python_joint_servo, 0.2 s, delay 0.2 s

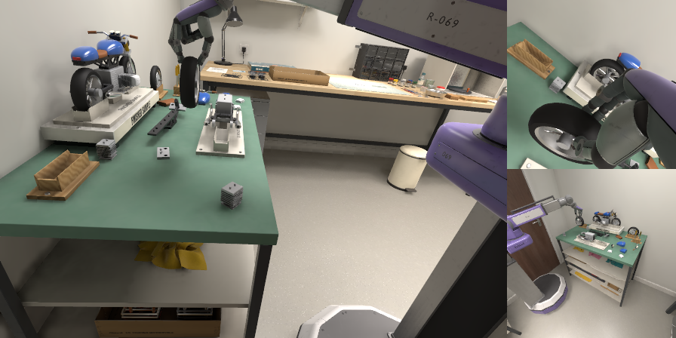R joints 33 101 124 21 -69 -34, 660 -312 1115, 1 1 -100, 100 -2 1, 29, tips 15 25 122, 24 69 123, 6 69 123, -8 28 65, -16 31 57. Torso joints 701. Base. Camera 566 376 1201, -11 -87 -48, -99 7 11
arm.servo_j([0.582, 1.759, 0.124, 0.362, -1.206, -0.596])
arm.gripper.move(0.029)
arm.move_thumb(0.015, 0.025, 0.122)
arm.move_index(0.024, 0.069, 0.123)
arm.move_middle(0.006, 0.069, 0.123)
arm.move_ring(-0.008, 0.028, 0.065)
arm.move_little(-0.016, 0.031, 0.057)
torso.move(0.701)
base.move(0.000, 0.000, 0.000)

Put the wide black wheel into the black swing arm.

arm.servo_j([0.733, 1.731, 0.094, 0.428, -1.243, -0.761])
arm.gripper.move(0.014)
arm.move_thumb(0.017, 0.047, 0.115)
arm.move_index(0.023, 0.058, 0.121)
arm.move_middle(0.006, 0.058, 0.119)
arm.move_ring(-0.008, 0.028, 0.064)
arm.move_little(-0.016, 0.031, 0.058)
base.move(0.000, 0.000, -0.001)
